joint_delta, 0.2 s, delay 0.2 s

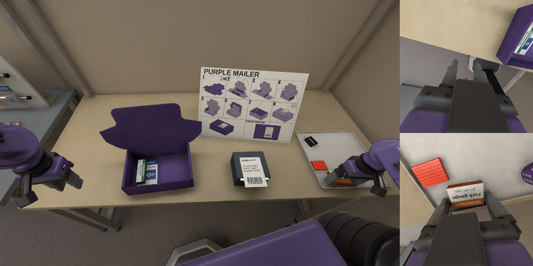R joints 120 135 59 109 -78 -109 34, 220 -609 18, 0 0 -100, -33 -94 0, 86. L joints 159 8 -7 123 2 -40 0, 417 303 143, 1 -1 -100, -14 -99 0, 40. Torso joints 735. Base. Head -16 52. Camera 122 -21 644, 59 -17 -79, -27 -96 0

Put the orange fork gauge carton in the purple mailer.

R500500500500500501499473 E501500
